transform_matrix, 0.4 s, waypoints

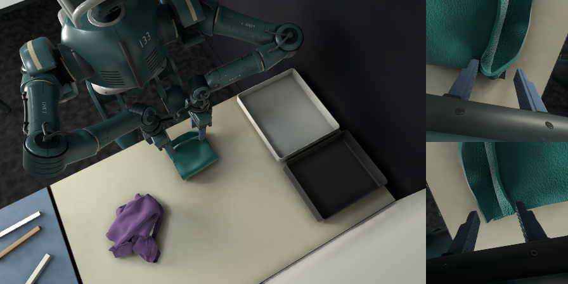R 287 0 805, 18 17 -97, 98 -2 17, 52. L 286 115 805, 17 -18 -97, -99 0 -17, 52. Base. Camera 747 -44 1807, -36 17 -92, 47 88 -2
right matrix: -0.006 0.985 0.175 0.287 0.985 -0.025 0.173 0.000 0.175 0.173 -0.969 0.805; gripper: 0.052
left matrix: -0.027 -0.986 0.166 0.286 -0.984 -0.004 -0.181 0.115 0.179 -0.168 -0.969 0.805; gripper: 0.052
base: 0.000 0.000 0.000

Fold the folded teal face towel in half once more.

right matrix: 0.007 0.998 0.063 0.290 0.985 -0.018 0.174 0.000 0.175 0.061 -0.983 0.839; gripper: 0.053
left matrix: -0.014 -0.998 0.057 0.289 -0.983 0.003 -0.181 0.115 0.180 -0.059 -0.982 0.838
base: -0.001 0.000 0.000
